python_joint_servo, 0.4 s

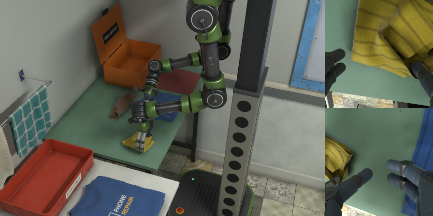R joints -27 -5 84 59 -66 84, 382 65 71, 7 30 -95, 19 -94 -29, 20, tips 0 -18 144, 12 19 146, -12 19 146. L joints 17 -18 95 33 -89 69, 316 244 33, -1 9 -100, 0 -100 -9, 100, tips 0 59 146, 12 -57 147, -12 -58 146. Torso joints 799. Base. Camera -278 1647 1401, 27 -75 -60, -94 -34 1
right.servo_j([-0.469, -0.084, 1.465, 1.023, -1.144, 1.473])
right.gripper.move(0.020)
right.move_thumb(0.000, -0.018, 0.144)
right.move_index(0.012, 0.019, 0.146)
right.move_middle(-0.012, 0.019, 0.146)
left.servo_j([0.300, -0.312, 1.666, 0.575, -1.560, 1.209])
left.gripper.move(0.100)
left.move_thumb(0.000, 0.059, 0.146)
left.move_index(0.012, -0.057, 0.147)
left.move_middle(-0.012, -0.058, 0.146)
torso.move(0.799)
base.move(0.000, 0.000, 0.000)

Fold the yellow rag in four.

right.servo_j([-0.566, -0.049, 1.374, 1.134, -0.948, 1.525])
right.gripper.move(0.016)
right.move_thumb(0.000, -0.015, 0.145)
right.move_index(0.012, 0.016, 0.146)
right.move_middle(-0.012, 0.017, 0.146)
left.move_thumb(0.000, 0.060, 0.146)
left.move_index(0.012, -0.058, 0.147)
left.move_middle(-0.012, -0.058, 0.147)
